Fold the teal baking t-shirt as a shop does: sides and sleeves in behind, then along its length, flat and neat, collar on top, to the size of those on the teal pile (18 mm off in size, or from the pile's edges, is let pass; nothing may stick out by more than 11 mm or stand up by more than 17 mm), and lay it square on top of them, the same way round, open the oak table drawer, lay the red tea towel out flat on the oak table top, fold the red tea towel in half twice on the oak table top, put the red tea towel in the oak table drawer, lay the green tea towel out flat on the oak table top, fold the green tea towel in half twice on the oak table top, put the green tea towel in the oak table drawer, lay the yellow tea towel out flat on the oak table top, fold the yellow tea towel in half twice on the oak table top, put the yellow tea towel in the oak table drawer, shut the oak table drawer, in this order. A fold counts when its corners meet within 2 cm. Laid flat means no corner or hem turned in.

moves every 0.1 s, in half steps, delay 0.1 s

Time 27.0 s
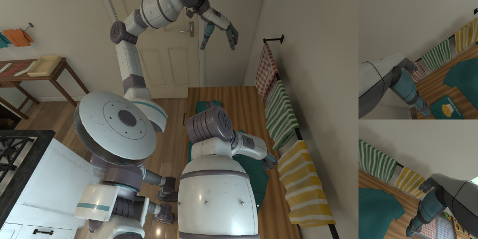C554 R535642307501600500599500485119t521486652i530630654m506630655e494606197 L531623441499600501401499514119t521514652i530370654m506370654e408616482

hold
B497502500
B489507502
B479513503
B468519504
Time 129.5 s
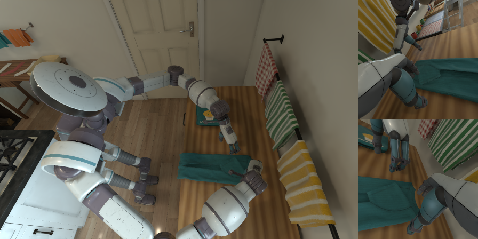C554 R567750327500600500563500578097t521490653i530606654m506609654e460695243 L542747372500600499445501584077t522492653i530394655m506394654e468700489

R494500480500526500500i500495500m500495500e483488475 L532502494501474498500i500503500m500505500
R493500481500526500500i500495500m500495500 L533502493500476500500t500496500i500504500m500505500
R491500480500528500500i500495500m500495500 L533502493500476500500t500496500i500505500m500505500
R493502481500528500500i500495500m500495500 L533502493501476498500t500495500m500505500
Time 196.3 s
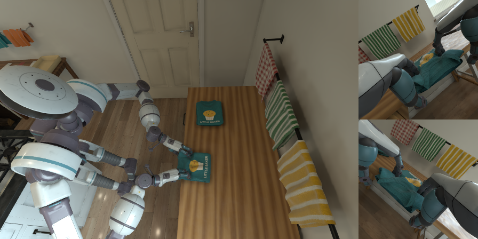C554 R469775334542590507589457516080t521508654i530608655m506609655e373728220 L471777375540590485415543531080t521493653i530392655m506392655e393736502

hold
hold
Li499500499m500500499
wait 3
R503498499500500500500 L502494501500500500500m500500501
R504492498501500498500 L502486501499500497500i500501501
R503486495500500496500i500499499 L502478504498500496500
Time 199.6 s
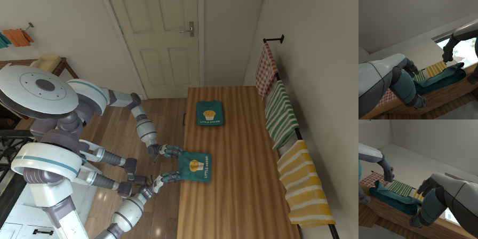C554 R463776336598508517508400501080t521508654i530608655m506609655e354753236 L464777373594508466492600503081t521493653i530392655m506391655e370757490

R496502502501500491500 L497504501497500491500
R499502502
R500502500501500498500 L498502499
hold
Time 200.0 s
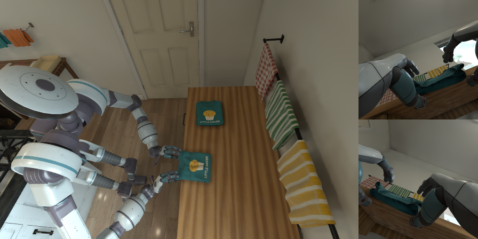C554 R462776336598501517501400500080t521508654i530608655m506609655e355755238 L464777373594500465500600500081t521493653i530392655m506391655e371759487

hold
R500500500
R503500502 L506500499
R511500505 L513500499
R517500506 L517500499
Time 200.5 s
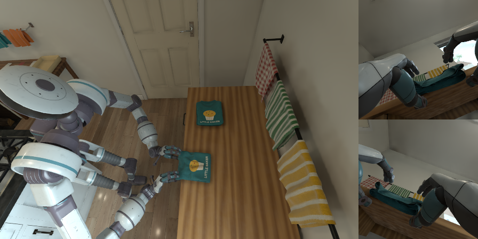C554 R462776336598501517501400500080t521508654i530608655m506609655e355755238 L464777373594501465499600500081t521493653i530392655m506391655e371759487

R516500508 L517500499
R512500508e513500506 L513500499
R508500503e511498502 L508500498
R504498500 L504498500
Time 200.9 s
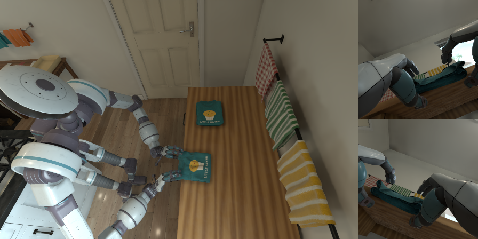C554 R466776338598501517501400500080t521508654i530608655m506609655e357755240 L467777372594501465499600500081t521493653i530392655m506391655e373759486

R500494500 L502494501
R500488500 L500490500
R500488500 L500490500
R497490501 L497488501
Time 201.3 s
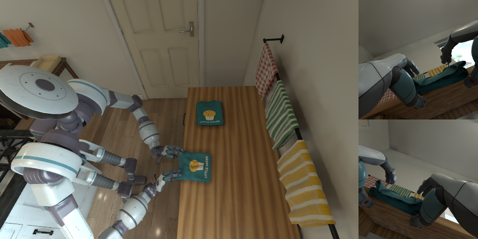C554 R466775338598501517501400500080t521508654i530608655m506609655e358755240 L468776372594501465499600500081t521493653i530392655m506391655e373759486

R496490500 L494488501
R494490501 L494490501
R494490501 L496490500
R494490501 L496490500t500498500m500501500
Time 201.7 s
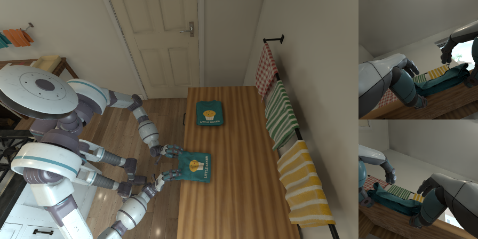C554 R465772338599501517501400500080t521508654i530608655m506609655e357754239 L467774373594501465499600500081t521493653i530392655m506391655e373758487

R496488500t501504500i500497500m500498500 L494488501t501494500i500503500m500502500
R496488500t500499500i500501500m499500500 L494486501t501492500
R496488500t501505500i500497500m500498500 L497486501i500503500
R497492501t500499500i500501500m500499500 L498492499t500501500i500499500
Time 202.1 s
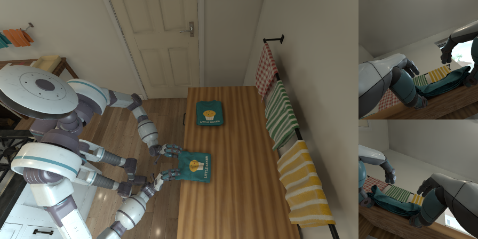C554 R464770338599501517501400500078t521509654i530607655m506608655e356753237 L466771373594501465499600500077t522491653i529394655m506393655e372757489

hold
Ri500501500 Lt500499500
Rt500501500i500499500m500498500 Lt500499500i500501500m500502500
Ri500499500m500499500 L500500500t500496500m500501500
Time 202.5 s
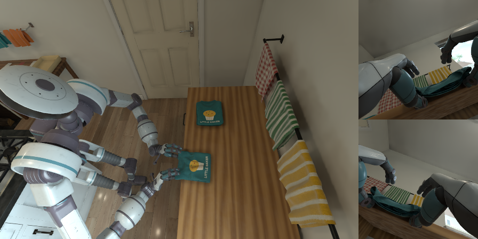C554 R464769338598501517501400500077t521509654i530607655m506606655e356753237 L466770373594501465499600500079t521493653i529393655m506394655e372757489

Rt501508500i500496500m500497500 Lt500490500i500505500m500503500
Rt500501500i500498500m500499500 Lt501482500i500509500m500505500
Rt500505500i500496500m500497500 Lt501478499i500512499m500507499
R500500500t500498500i500500499m500501500 Lt500497500i500497500m500499500
Rt500500499i500499500m500498500 Li501500500m500501500
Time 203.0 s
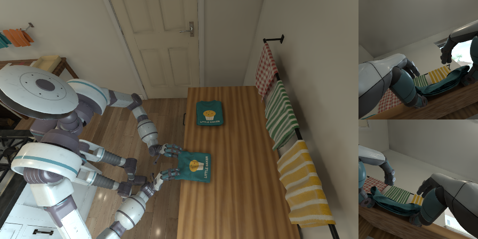C554 R464769338598501517501400500071t522513654i530604655m506604655e356753237 L466771373594501465499600500070t522490653i529402655m506399654e372757489

Rt500501500i500499500 L500496500t500495500i500495500m500498500
R500504500t500506500i500496501m500497500 L500502500t500497500i500501500m500502500
R500506500t500502500i500497500 L500504500t500494500i500502500m500501500
R500504500t500503500 L500504500t500490500i500506500m500503500
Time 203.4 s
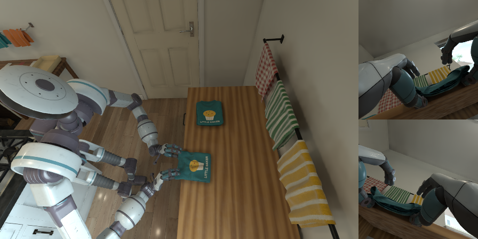C554 R464770338598501517501400500065t522516653i530601655m506602655e356753238 L466771373594501465499600500072t521492653i530400655m506399654e372757489

R500504500t500508499i500495499m500496499 L500506500t500484499i500509499m500504499
R500506500t500502500i500497500m500497500 L500506500t500483499i500509499m500505499
R498506499t500503500i500496500m500495500 L500504500t501480498i500509498m500507499
R498504499i500499500m500500501 L500502500i500506500m500506500
